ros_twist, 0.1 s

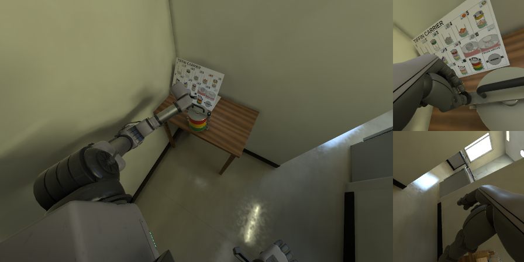R 361 -267 156, 25 -40 -88, 96 2 27, 96, tips 15 -12 123, 26 105 124, 5 106 125, -16 106 122, -40 102 103. L 495 588 213, 1 -1 -100, -66 -75 0, 6, tips 15 -37 125, 21 -57 125, 5 -57 125, -11 -40 66, -27 -37 60. Base. Head 55 60. Camera 198 55 883, 28 41 -87, 82 -57 0

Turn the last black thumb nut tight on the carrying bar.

right_twist: {linear: {x: 0.000, y: 0.000, z: 0.000}, angular: {x: 0.00, y: 0.00, z: 0.00}}
right_gripper: {position: 0.096}
right_thumb: {thumb_x: 0.000, thumb_y: 0.000, thumb_z: 0.000}
right_index: {index_x: 0.000, index_y: 0.000, index_z: 0.000}
right_middle: {middle_x: 0.000, middle_y: 0.000, middle_z: 0.000}
right_ring: {ring_x: 0.000, ring_y: 0.000, ring_z: 0.000}
right_little: {little_x: 0.000, little_y: 0.000, little_z: 0.000}
left_twist: {linear: {x: 0.009, y: 0.010, z: 0.001}, angular: {x: 0.02, y: -0.06, z: 2.22}}
left_gripper: {position: 0.006}
left_thumb: {thumb_x: 0.000, thumb_y: 0.000, thumb_z: 0.000}
left_index: {index_x: 0.000, index_y: 0.000, index_z: 0.000}
left_middle: {middle_x: 0.000, middle_y: 0.000, middle_z: 0.000}
left_ring: {ring_x: 0.000, ring_y: 0.000, ring_z: 0.000}
left_little: {little_x: 0.000, little_y: 0.000, little_z: 0.000}
cmd_vel: {linear: {x: 0.000, y: 0.000}, angular: {z: 0.00}}
head: {pan: 0.00, tilt: 0.00}
